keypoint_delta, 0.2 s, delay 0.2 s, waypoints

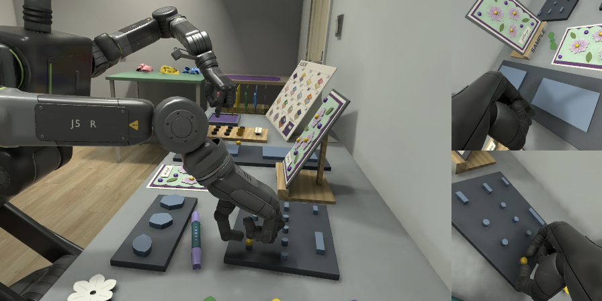R 44 301 435, 0 100 0, 100 0 6, 7, tips 18 32 106, 18 63 108, 6 43 74, -10 40 66, -22 39 59. L -16 212 962, 0 100 0, -74 0 67, 0, tips 21 -44 80, 18 -46 124, 7 -44 75, -10 -40 66, -22 -39 60. Base. Camera 325, 1 32 95, 100 -3 0

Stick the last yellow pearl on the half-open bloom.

R500504500505500501497500500t500500500i500500500m500500499r500500500l501500499 L500500501t500499500i500498501m500500500r501500500l500500500 B500501500
